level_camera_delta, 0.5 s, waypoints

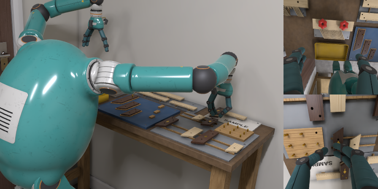R 357 584 1430, -6 100 2, -78 -6 63, 12, tips 0 -15 145, 12 14 147, -12 14 146. L -209 403 1791, 0 100 0, 79 0 -61, 126, tips 0 75 145, 12 -74 147, -12 -74 147. Base. Camera 640, 2 34 94, 100 -5 0

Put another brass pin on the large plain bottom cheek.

R534518475500500500501t500500500i500499500m500500500 L500500500 B500500500
